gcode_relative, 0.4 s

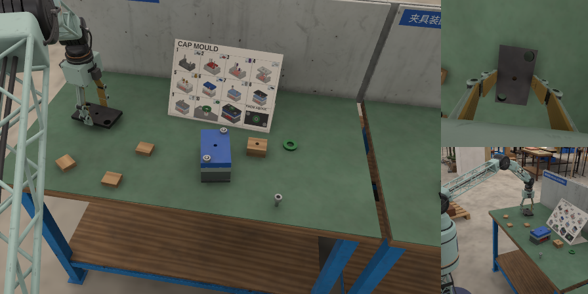R 993 364 45, 0 0 -100, 98 -19 0, 99. Base. Camera 10 -265 943, 69 9 -71, 15 -99 2

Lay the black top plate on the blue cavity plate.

G91 G1 X-0.2 Y-0.9 Z10.9 A0.0 B0.0 C0.0 S89.6
